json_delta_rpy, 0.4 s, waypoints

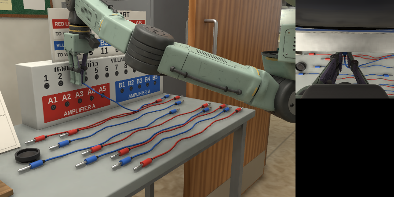R 819 176 146, 10 1 -99, 1 -100 0, 12. Base. Camera 31 766 324, 62 -74 -25, -77 -64 -1

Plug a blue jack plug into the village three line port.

{"arm": {"position": {"x": -1.6, "y": -1.9, "z": 1.1}, "rotation": {"roll": -0.2, "pitch": -0.7, "yaw": 0.0}, "grip": 0.19}, "base": {"forward": 0.2, "left": 0.0, "turn_left": 0.0}}
